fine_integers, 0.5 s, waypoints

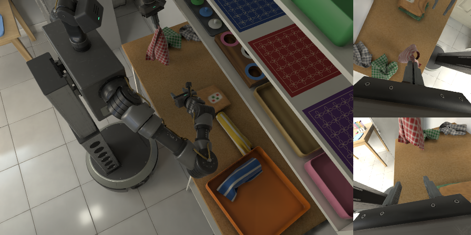R 385 -179 985, 11 81 -58, 99 -13 0, 58. L 460 129 1161, 2 -35 -94, -100 -9 1, 2. Base. Camera -63 -752 2175, 27 35 -90, 82 -57 2
38480,-17863,98490,-17790,-15508,-9087,5762,45963,12872,116081,21189,-19356,3763,178,0,0,0

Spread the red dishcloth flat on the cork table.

38600,-17369,98502,-17309,-15124,-9514,6062,45254,6809,117946,19290,-20746,3675,27,-3,0,-1
